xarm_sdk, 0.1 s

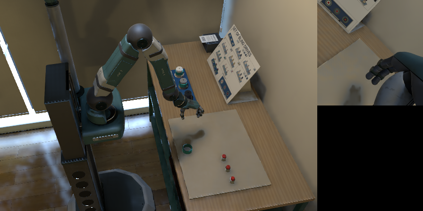R 492 38 141, 0 1 -100, 100 4 0, 64, tips 15 7 124, 24 86 125, 6 86 125. Base. Camera 120 -1072 1434, 13 68 -72, 98 -20 -1
arm.set_servo_cartesian([491.9, 37.8, 140.9, -179.9, -0.3, 92.5])
arm.set_gripper_position(567)
arm.move_thumb(14.7, 7.2, 124.1)
arm.move_index(23.9, 86.2, 125.1)
arm.move_middle(6.4, 86.4, 125.4)
base.move(0.0, 0.0, 0.0)

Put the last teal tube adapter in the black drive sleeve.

arm.set_servo_cartesian([480.7, -18.6, 125.7, -180.1, -0.1, 85.5])
arm.set_gripper_position(569)
arm.move_thumb(14.9, 6.6, 124.1)
arm.move_index(23.9, 86.6, 125.1)
arm.move_middle(6.3, 87.1, 125.4)
